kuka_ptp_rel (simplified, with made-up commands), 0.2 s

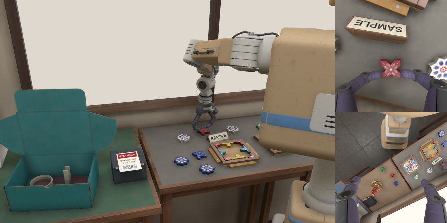R joints 156 -14 -128 67 -74 79 69, 343 -53 512, 0 0 -100, 0 100 0, 126, tips 0 -74 146, 0 74 147. L joints 73 50 -107 59 -58 5 69, 396 494 19, 0 0 -100, -83 55 0, 36, tips 0 27 130, 0 -26 131. Torso joints 594. Base. Camera -889 173 732, 84 33 -43, 37 -93 1

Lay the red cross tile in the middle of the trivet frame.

R: PTP_REL {A1 0.01, A2 0.03, A3 0.05, A4 0.03, A5 -0.03, A6 -0.03, A7 0.01}
L: PTP_REL {A1 -1.65, A2 -1.54, A3 -0.18, A4 -2.86, A5 1.45, A6 0.81, A7 -0.74}
L: GRIP(36.4)
